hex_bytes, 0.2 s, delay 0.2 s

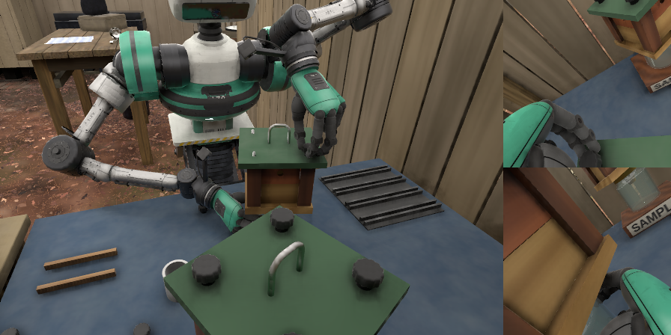R 49 455 559, 97 21 13, 13 -1 -99, 79, tips 15 -3 124, 24 91 126, 6 90 125, -10 43 56, -22 42 51. L 109 261 511, 0 100 1, -50 -1 87, 18, tips 17 -28 124, 24 -60 125, 5 -62 125, -10 -40 63, -21 -40 56. Base. Camera 513, 0 51 86, 100 0 0

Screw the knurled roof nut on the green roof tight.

80080080080080080055880080080080080080080080080080080080080080080080880F7FC8067EECD6F868008008008008008008008008008017FA7EF7FE7F57EC800800800
